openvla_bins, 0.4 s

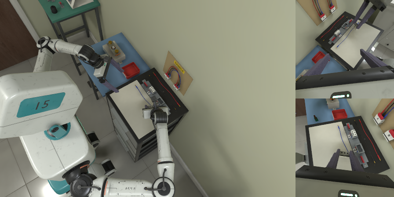R 16 49 1151, -17 -17 97, 98 -11 15, 40. L -168 -105 1128, 50 45 74, -16 89 -43, 128. Base. Camera 1128, 8 -42 -90

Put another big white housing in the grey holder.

139 118 133 123 153 181 61 128 128 128 128 128 128 255 128 128 128
